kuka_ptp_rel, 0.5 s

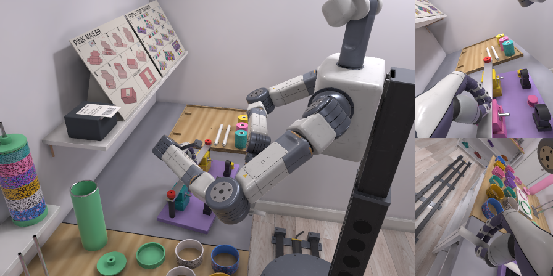R joints 61 -7 -100 100 50 -54 16, 246 247 81, 3 1 -100, -12 99 1, 10, tips 15 34 124, 24 59 125, 7 58 125, -11 43 56, -22 42 51. L joints 43 47 -51 89 105 -62 -40, 512 151 121, -22 -30 -93, -41 89 -19, 0, tips 16 -45 122, 23 -55 125, 7 -54 122, -10 -43 56, -22 -41 51. Torso joints 729. Base. Camera 4 1099 861, 37 -78 -50, -90 -43 1

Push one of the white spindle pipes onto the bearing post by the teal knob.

R: PTP_REL {A1 -3.18, A2 0.99, A3 4.88, A4 -3.66, A5 2.42, A6 -1.76, A7 -8.39}
R: GRIP(0.0)
R: SET_thumb({thumb_x 3.5, thumb_y 14.6, thumb_z -12.5})
R: SET_index({index_x -2.1, index_y -9.7, index_z -5.1})
R: SET_middle({middle_x -1.1, middle_y -9.3, middle_z -6.2})
L: PTP_REL {A1 0.09, A2 -0.22, A3 -0.02, A4 -0.47, A5 0.06, A6 -0.15, A7 -0.21}
L: SET_thumb({thumb_x 0.9, thumb_y -3.5, thumb_z -1.2})
L: SET_middle({middle_x -0.2, middle_y 1.1, middle_z 0.0})
